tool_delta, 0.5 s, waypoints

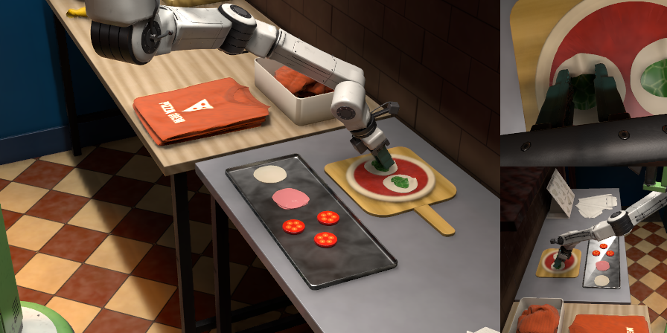R 331 1091 1834, 48 85 22, 42 0 -91, 26. Base. Camera 1128, -1 52 86, 100 1 0

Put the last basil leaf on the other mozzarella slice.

R504500486500500500502 B500500500
